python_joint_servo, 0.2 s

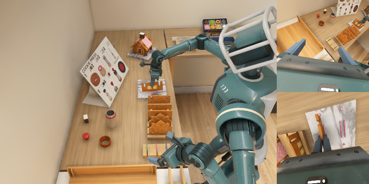R joints 80 52 -88 93 -100 76 25, 523 -267 87, 16 5 -99, 31 -95 0, 7. L joints -25 59 72 133 -75 91 -6, 318 375 318, 65 -40 -65, -51 -86 2, 110. Torso joints 431. Base. Camera 217 917 1092, 24 -71 -66, -96 -29 -4
right.servo_j([1.398, 0.906, -1.528, 1.631, -1.753, 1.335, 0.429])
right.gripper.move(0.007)
left.servo_j([-0.437, 1.030, 1.253, 2.315, -1.313, 1.581, -0.105])
left.gripper.move(0.110)
torso.move(0.431)
base.move(0.000, 0.000, 0.000)

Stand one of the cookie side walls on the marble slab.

right.servo_j([1.385, 0.902, -1.532, 1.625, -1.762, 1.320, 0.430])
right.gripper.move(0.008)
